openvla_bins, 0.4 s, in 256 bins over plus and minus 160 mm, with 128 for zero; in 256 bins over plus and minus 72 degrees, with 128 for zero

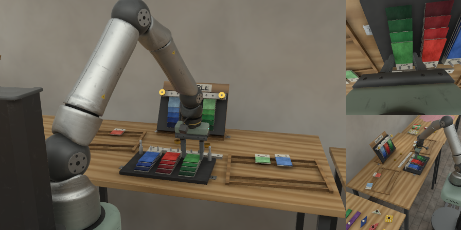R 71 141 1242, 5 91 41, -96 -6 26, 51. Base. Camera 533, -1 -96 -28

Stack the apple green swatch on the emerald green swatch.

128 129 128 128 128 128 142 128 128 128
